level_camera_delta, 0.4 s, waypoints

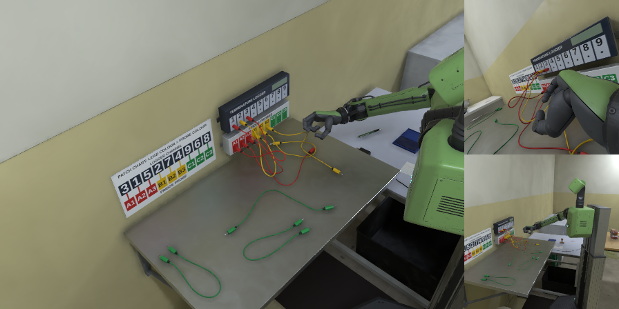R 216 903 1144, -57 42 -70, -82 -37 44, 9, tips 18 29 106, 17 65 108, 6 43 74, -10 40 66. Base. Camera 1030, -5 65 76, 100 8 0

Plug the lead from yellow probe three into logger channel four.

R499556501500499500501t500499500i500500499m500500500r500500500 B500500500
